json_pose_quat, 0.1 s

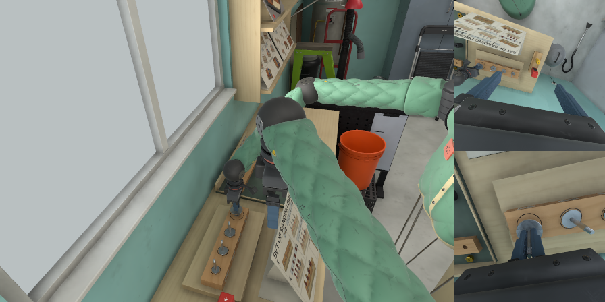R 823 -59 122, 0 0 -100, 0 100 0, 9. L 619 318 584, 0 0 -100, 0 100 0, 110. Base. Camera 581 770 1058, 25 -77 -59, -96 -26 -6
{"right": {"position": [0.823, -0.059, 0.122], "rotation": [0.000, 0.001, 1.000, -0.001], "gripper": 0.009}, "left": {"position": [0.619, 0.318, 0.584], "rotation": [0.001, 0.000, -1.000, 0.000], "gripper": 0.110}, "base": [0.000, 0.000, 0.000]}

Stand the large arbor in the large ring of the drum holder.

{"right": {"position": [0.822, -0.060, 0.117], "gripper": 0.000}, "left": {"position": [0.619, 0.317, 0.584], "rotation": [0.002, 0.000, -1.000, -0.001]}}
